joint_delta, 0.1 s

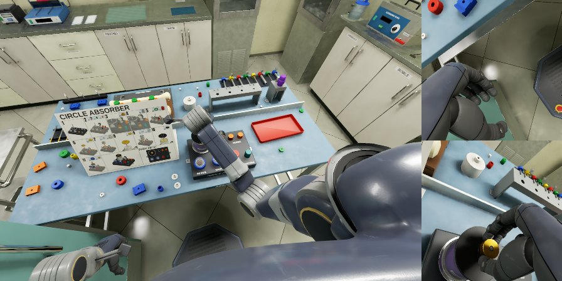R joints -11 22 -12 94 -21 -89 42, 522 -114 162, -1 0 -100, 92 -39 -1, 22, tips 16 28 124, 24 64 126, 6 67 125, -10 40 63, -21 39 57. L joints -26 -51 27 133 19 -76 7, 157 252 93, -47 0 -88, -88 0 47, 40, tips 15 -19 124, 21 -74 125, 4 -74 126, -12 -75 122, -27 -77 109. Torso joints 739. Base. Head -18 56. Camera 99 -22 738, 53 -17 -83, -31 -95 0

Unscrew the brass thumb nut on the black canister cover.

R577469510540675585204485t501515495i498490497m500492498r500500498l501501498 L500501500500499500500501t500501500i500501500m500500500r500500500l500500500 B500500500
